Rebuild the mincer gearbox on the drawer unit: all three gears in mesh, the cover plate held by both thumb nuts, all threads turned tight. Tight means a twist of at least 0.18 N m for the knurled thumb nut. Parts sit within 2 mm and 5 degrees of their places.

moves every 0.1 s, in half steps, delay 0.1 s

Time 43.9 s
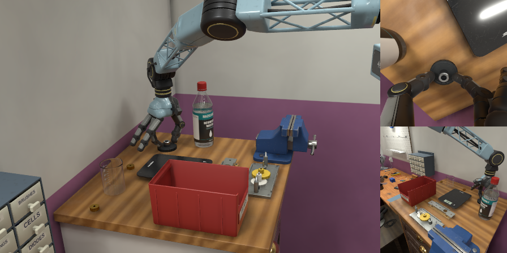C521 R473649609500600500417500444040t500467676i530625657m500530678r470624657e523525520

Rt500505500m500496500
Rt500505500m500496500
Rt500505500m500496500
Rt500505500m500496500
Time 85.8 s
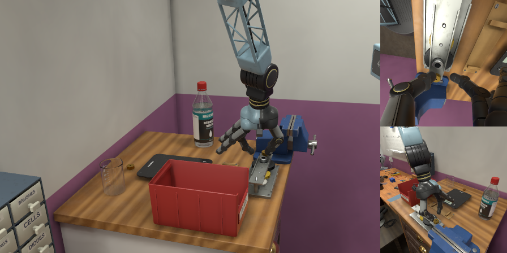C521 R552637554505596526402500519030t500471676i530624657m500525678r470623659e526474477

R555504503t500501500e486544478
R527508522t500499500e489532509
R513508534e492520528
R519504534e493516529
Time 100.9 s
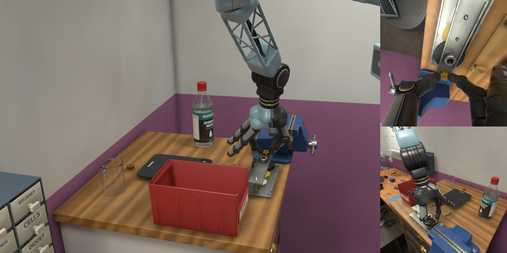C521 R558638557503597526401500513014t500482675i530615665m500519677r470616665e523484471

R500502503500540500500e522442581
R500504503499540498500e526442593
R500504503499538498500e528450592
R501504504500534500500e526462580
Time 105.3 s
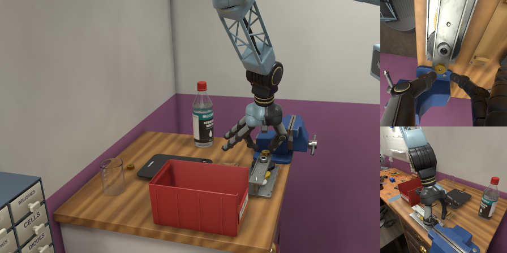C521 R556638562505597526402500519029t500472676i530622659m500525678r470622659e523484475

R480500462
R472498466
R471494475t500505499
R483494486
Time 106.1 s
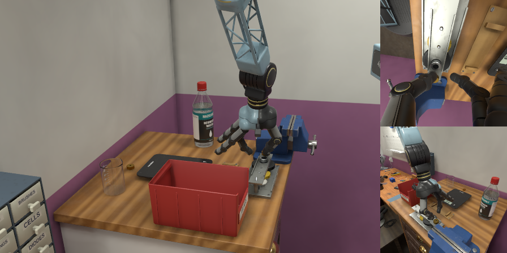C521 R550637553505596526402500519029t500473676i530622659m500526678r470622659e525478470

R545500491e494528474
R567502493e488544468
R551506507e487542490
R523508527e489528518
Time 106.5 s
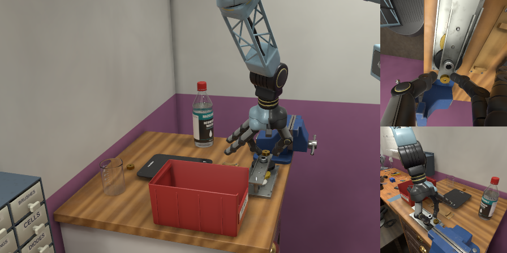C521 R560637552505596526402500519029t500473676i530622659m500526678r470622659e524483466

R513508537e491518529
R519504531e492514525
R529504531e491522523
R519506531m500494500
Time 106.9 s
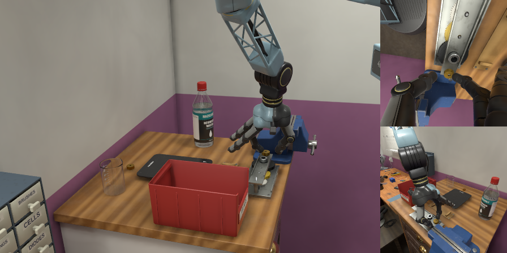C521 R562637557504597526402499518035t500473676i530622659m500531678r470622659e522487469

R478510529m500492500
R444508521m500492500
R451502495e508470504
R477498473m500500499e506484479
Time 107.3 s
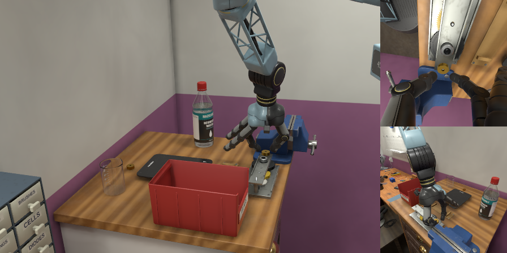C521 R557638563505597526402500519028t500473676i530622659m500524678r470622659e522486475

R488500461m500502500e504490468
R479500463t500501499e507484471
R470496468e510476478
R478494471498496501500t500504499
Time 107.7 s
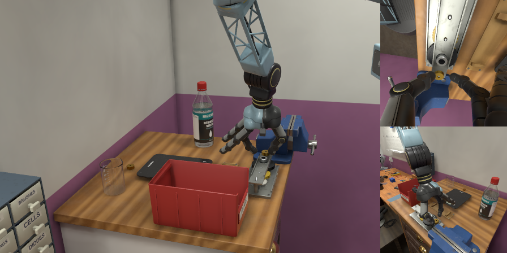C521 R554638556505596526402500519033t500468677i530622659m500525678r470622659e523482471

R515494477500482500500t500505499
R545500485500468500500t500502500
R541504502500460500500
R521508519500458500500e483584465
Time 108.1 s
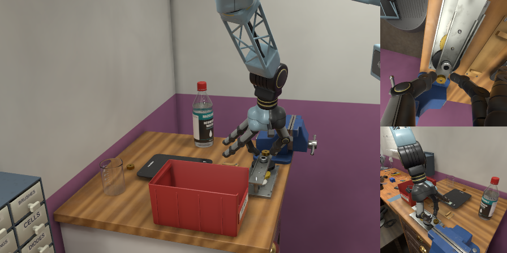C521 R557637552501597526400500504029t500473676i530622659m500525678r470622659e523486462

R509508526500460500500e486576480
R505504525500460500500e489568491
R501502517500460500500
R501502510500464500500m500502500
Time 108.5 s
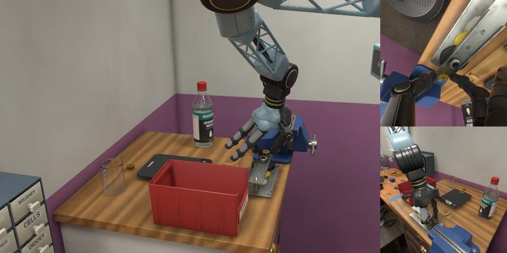C521 R559638556494597525403500475029t500473676i530622659m500525678r470622659e520501457

R501502504500480500500m500501500
hold
R500500500
hold
Rt500502500i500502498m500498500r500502498
Rt500505500m500495500
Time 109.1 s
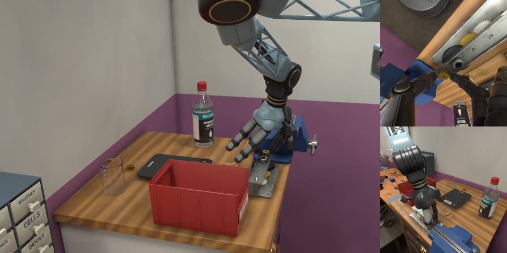C521 R559638557491597524407500463029t500473676i530622659m500525678r470622659e520507456

hold
Rt500505500m500495500r500503497
Rt500505500m500500501
Rt500505500m500501500
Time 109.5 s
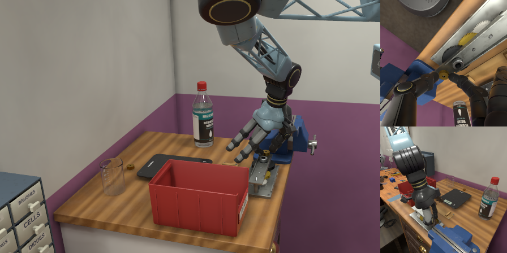C521 R559638557491597524407500463020t500478676i530621660m500521679r470621660e520507456

Rt500501500m500496499
Rt500504498i500502498m500490496r500502498
R500500500500504500500i500500499m500489497r500501499
R500500500500518500500m500491497r500501499
R499500498500532500500t500504499i500501499m500492498r500501499e503464510
R497500500501540502500
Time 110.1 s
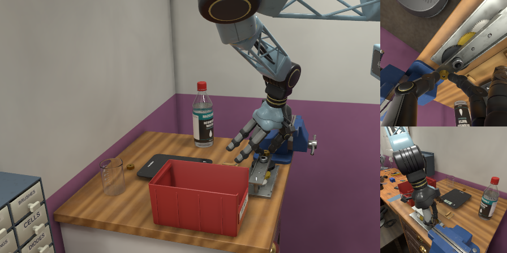C521 R559638557492597525405500468017t500480675i530618663m500520678r470619662e520505457

R497500500500542500500i500503497
R498500501500540500500
R498502501500540500500e507450536
R498502501500540500500
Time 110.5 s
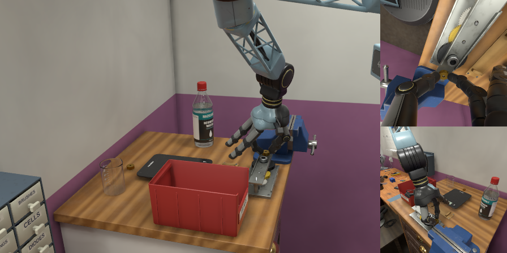C521 R558638557499596526400500496015t500480676i530616665m500519678r470618663e521494462

R498502501500540500500e509448550
R500502503500540500500
R500502503499540498500e514444569
R500504503499542498500
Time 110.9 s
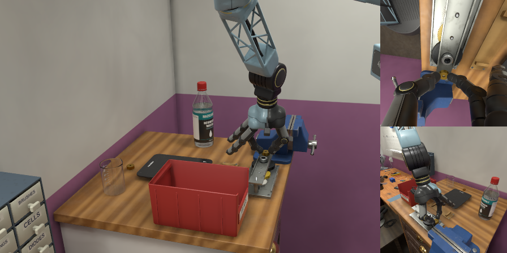C521 R558638557506596526403499524014t500481675i530614666m500518677r470618663e523484471

R501504504499540498500
R501504504500538500500e526448593
R503504503500536500500e527456587
R500504503500534500500e514480551
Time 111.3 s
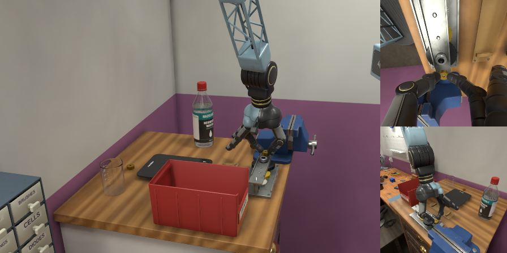C521 R557638557513596523413499550013t500481675i530614666m500518677r470617663e527471487

R501504504500532500500t500503499m500495499e494510500
R504504502499526498500
R503506500499516498500m500496499
Rm500495499
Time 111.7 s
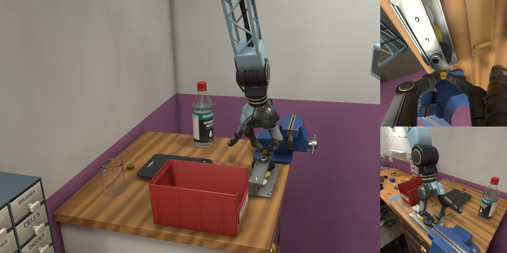C521 R557638557517596520426499568012t500481675i530614666m500516677r470617663e528470490

hold
hold
Ri500505496r500504497
Rt500499499m500500501r500505496
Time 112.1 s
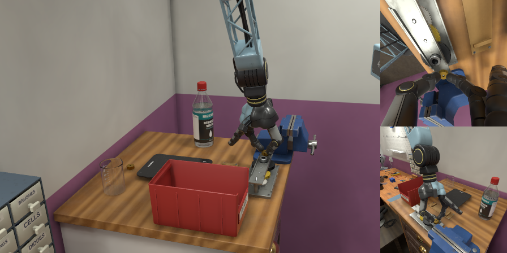C521 R557638557518596520428499570011t500481675i530614666m500516676r470617663e528471489

Rt500494500i500505496m500506501r500505496
Rt500491501i500505496m500509502r500504496
Rt500491501i500505496m500510502r500503497
Rt500495501i500505496m500509502
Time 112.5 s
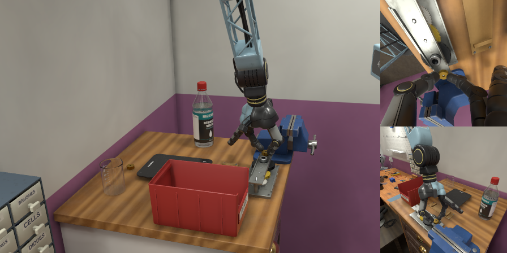C521 R557638557518596520428499570018t500477675i530617663m500519677r470622659e528471489

R502500499i500505495m500504500
Ri500504496m500501500
R502500499500496500500i500504496m500499500
R502500499500484500500i500503497e506490513
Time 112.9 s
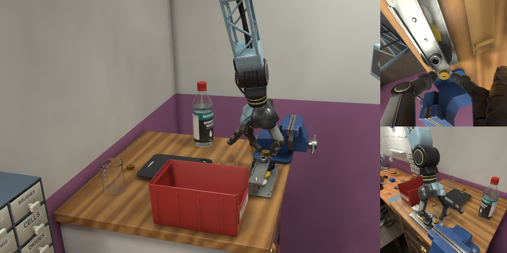C521 R557638557518596519428500570031t500472676i530620661m500527678r470624657e527472489

R502500499500472500500e500498497
R502500499499466498500e488520461
R503500497499462498500i500503497
R503500497500460500500i500503497e480546430
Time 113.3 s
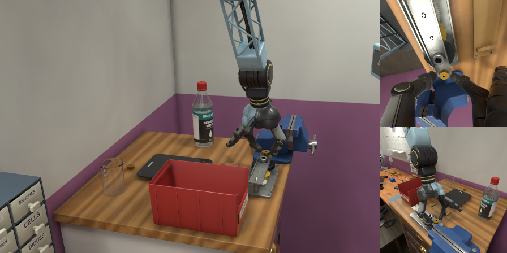C521 R558638557515596522418500557030t500472676i530619662m500526678r470624657e527472488

R503498500501460502500i500503497
R500496484501460502500i500503497
R499490462500460500500i500503497
R505490462500472500500i500504496
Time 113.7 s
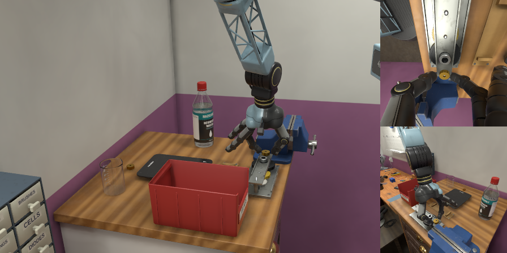C521 R558638556508597525405500532030t500472676i530617664m500526678r470624657e523481473

R516496481
R518506509502498499500i500506495e494526490
R512512527e491532511
R510508531
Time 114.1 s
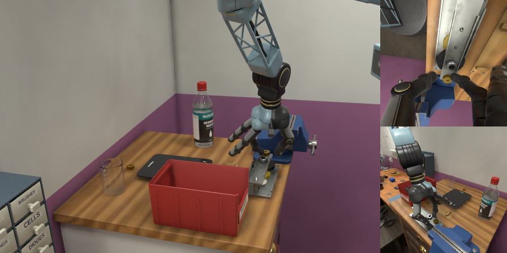C521 R560637552505596526402500519030t500472676i530616665m500526678r470624657e523486463

R516502531i500505496
R524502535i500505496
R527506532i500505496m500496500
R499508530i500504496m500494500
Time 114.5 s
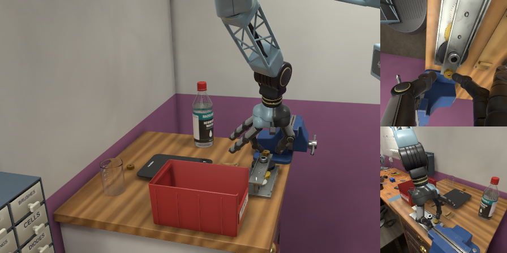C521 R562637558504596526402499519035t500472676i530620661m500531678r470624657e522489467

R457508526i500503497m500492500e503484531
R444506508m500493500e506474513
R467500483m500499500e507480489
R486498465500500500500m500501500e506488474
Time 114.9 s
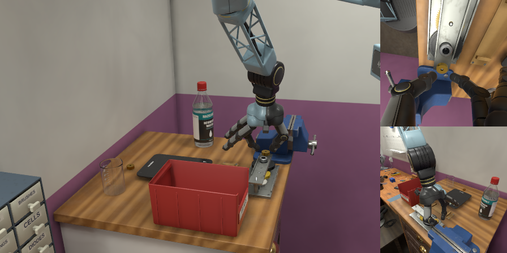C521 R556638562505596526402500519029t500472676i530624657m500524678r470624657e522488472

R483498462m500502500e507488471
R473498465t500503499e509480477
R468494469e511472482
R476494478t500506498e509478489
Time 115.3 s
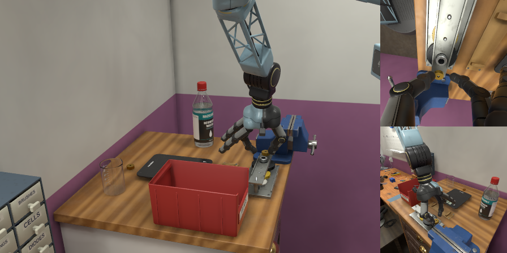C521 R554638556506596526402500519034t500468677i530625657m500525678r470624657e523484467

Re503490495
Rt500501500
hold
hold
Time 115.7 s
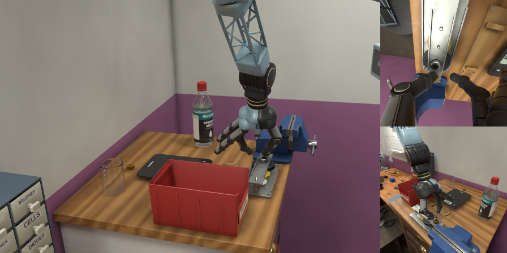C521 R550637553505596526402500519029t500473675i530625657m500525678r470624657e524482465

R527500495
R562500489
R562502499
R536508517e490536506
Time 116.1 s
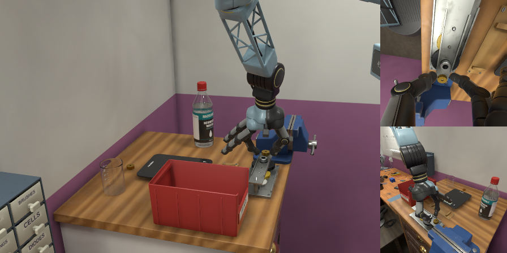C521 R558637552505596526402500519029t500473676i530625657m500525678r470625657e523484463

R516510531e490528522
R514506532e492520525
R524502532e492520528
R529506531e492522528
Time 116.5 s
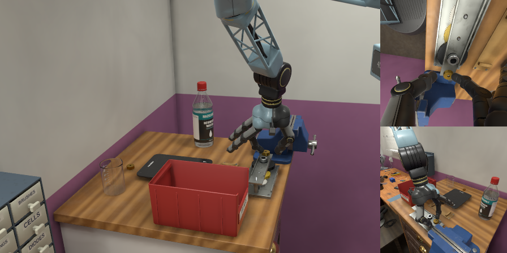C521 R561637557504597526402499519034t500473676i530625657m500530678r470625657e522489465

R499508533m500493500e495508528
R456510529m500491500e502482533
R444506508e507470518
R466498482m500499500e508476488
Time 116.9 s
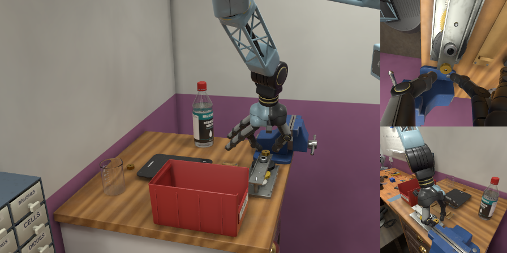C521 R558638563505596526402500519029t500473676i530625657m500524678r470625657e521490471

R486498465m500501500
R482498460m500502500
R473498465
R470494471
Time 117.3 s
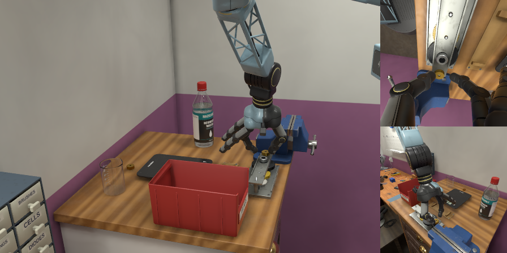C521 R554638557506596526402500519033t500469677i530625657m500525678r470625657e523486468

R496494474498488501500t500505499
R536498477498474501500t500504499
R547502494500462500500t500501500e487584435
R532508513500460500500
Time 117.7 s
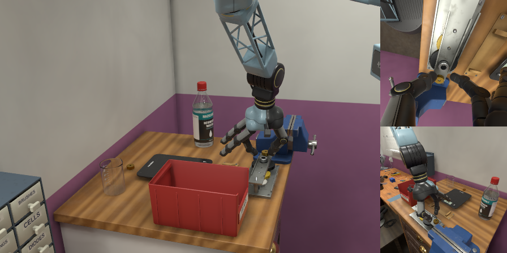C521 R556637551502597526400500508029t500473676i530625657m500525678r470625657e523486461

R514508525500460500500
R508504528500460500500
R503502519500460500500
R502502512500460500500e494562487
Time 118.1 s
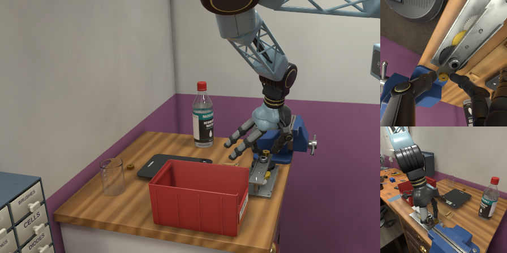C521 R559638556495597525402500478029t500472676i530625657m500525678r470625657e521502455

R501502507501472502500e497546490
hold
R500500500500498500500
R500500500
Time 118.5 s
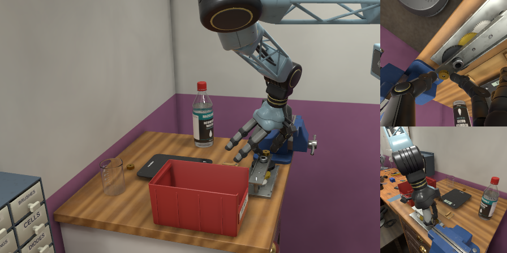C521 R559638557490596524407500463029t500472676i530625657m500525678r470625657e520510454

hold
Rt500501500m500499500
Rt500505500m500496500
Rm500495500
Rt500505500m500495500
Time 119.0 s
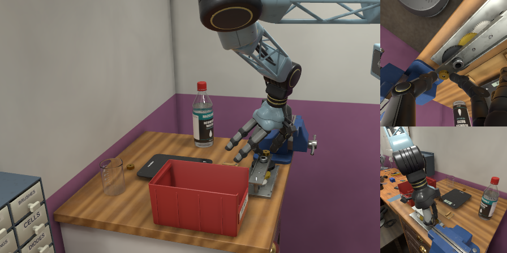C521 R559638557491597524407500463025t500475676i530625657m500523678r470625657e520510454

Rt500505500m500495500
Rt500505500m500501500
Rt500502499m500497499
Rt500504498i500497503m500491497r500497502
Rt500505498i500495504m500490497r500495504
R500500500500512500500i500495505r500495504
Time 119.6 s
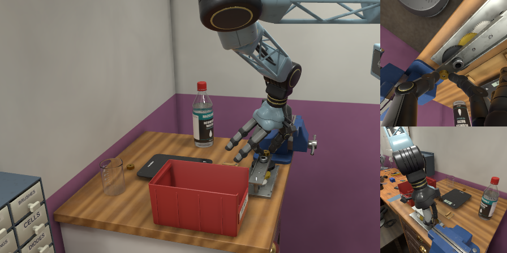C521 R559638557491597524407500463018t500479676i530624657m500520678r470624658e520510454

R500500500500526500500
R497500500500538500500i500497502r500497503e503456513
R497502500500540500500i500498501
R497502500500540500500i500499501r500498502
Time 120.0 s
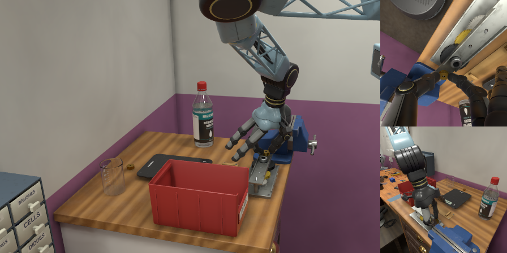C521 R558638557494597525403500478016t500480676i530619662m500520678r470619662e520504456

R498502501500540500500
R498502501500542500500e505448537
R498502501500542500500i500500499
R498502501500540500500i500502498
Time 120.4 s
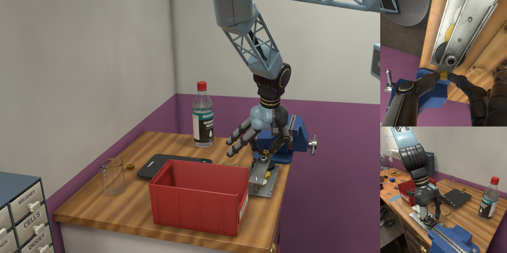C521 R558638557501597526400500506015t500480675i530618663m500519677r470617663e521493462

R498502504500540500500i500500499
R500502503500540500500i500498501e512448563
R500502503500540500500e514448569
R500504503499540498500e517450575
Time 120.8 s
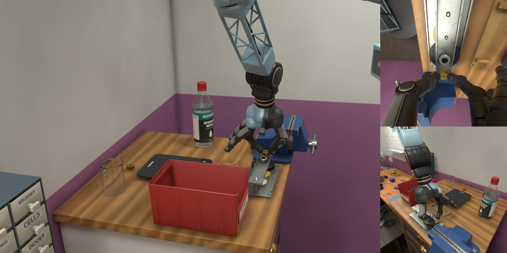C521 R557638557508596525406499534013t500481675i530617662m500518677r470617663e523482473

R501504504499542498500
R501504504500540500500e514472559
R501504504500538500500e499504514
R501504502499530498500m500497500
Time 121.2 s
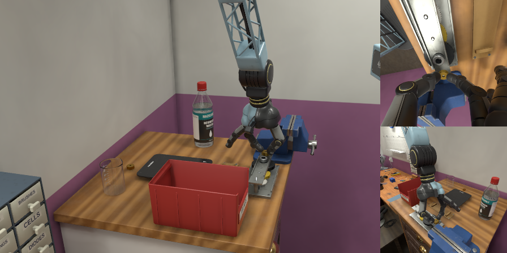C521 R557638557515596522420499559011t500481675i530616663m500516676r470617663e527472486

R503506500m500496499
hold
hold
Rt500501499i500501500m500497500
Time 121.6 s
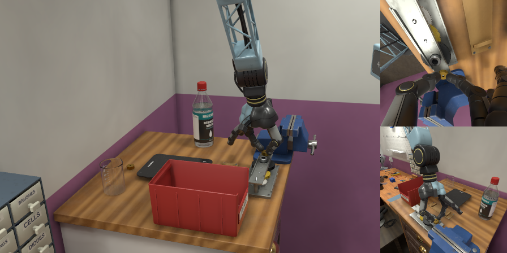C521 R557638557518596519428500570010t500482675i530616663m500515676r470617663e526474484

Rt500497500i500504497m500502501r500503497
Rt500492501i500507495m500508502r500507494
Rt500491501i500507495m500510502r500507494
Rt500492501m500511503
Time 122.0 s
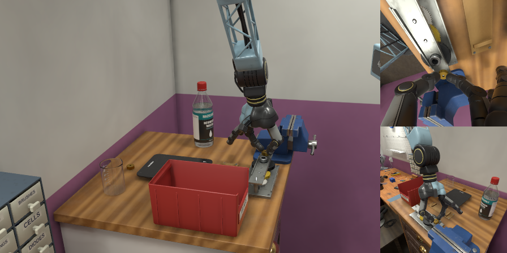C521 R557638557518596519428500570013t500479675i530621660m500516676r470620661e526474484

Rt500496500m500509502r500502498
Rt500498500i500501499m500503501
Rm500499500
R502500499500492500500
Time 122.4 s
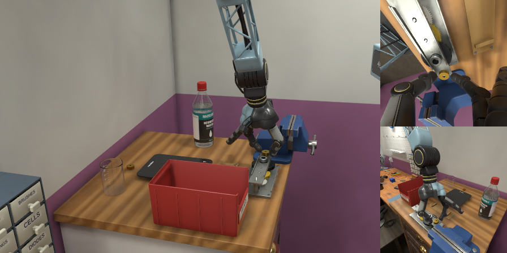C521 R557638557519596519428500570032t500472676i530623658m500527679r470624657e526475485

R502500499500478500500e505488509
R503498500500466500500e501498492
R502498499500462500500
R503500497500462500500
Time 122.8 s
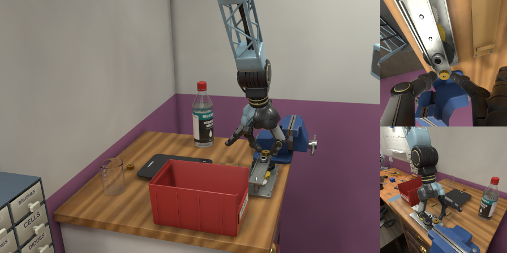C521 R557638557516596521419500559030t500472676i530623658m500526678r470624657e526474485

R503500497500460500500
R501498492500460500500
R500492469500460500500e491546403
R502490459500466500500e497540403
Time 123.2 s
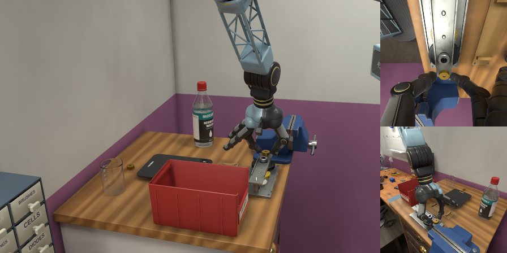C521 R558638556509597524406500534030t500472676i530623658m500526678r470624657e524481474

R511494472503480500500e499528438
R517502499e497522484
R514508522500500500500e493520516
R512510532e489522528
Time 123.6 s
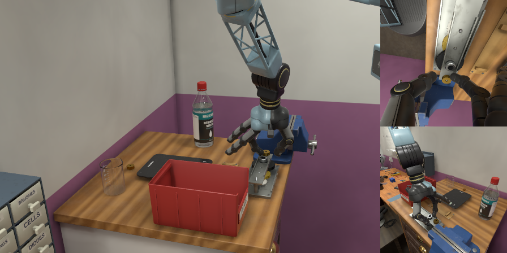C521 R559637551505596526402500519030t500472676i530623658m500526678r470624657e523487461

R513506531e492520531
R520502530e492520525
R528504534e492524528
R516506531e495514531
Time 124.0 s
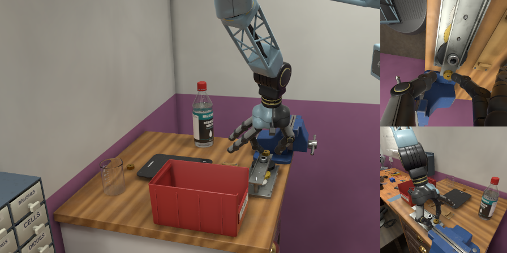C521 R561637557504596526402499518034t500472676i530623658m500529678r470624657e522490465

R474510528m500494500e500490534
R445508518m500494500e505476525
R455502494e507476499
R480498470m500500499e506484474
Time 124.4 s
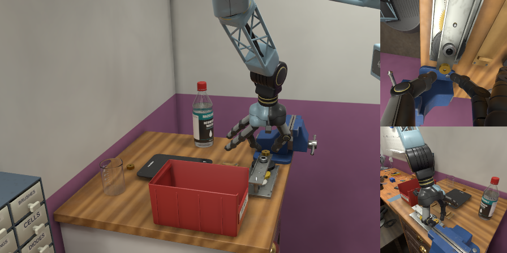C521 R558638562505596526402500519030t500472676i530623658m500525678r470624657e521489471

R488498461m500501500
R476500463t500502500
R471496469
R472494476t500505499m500501500
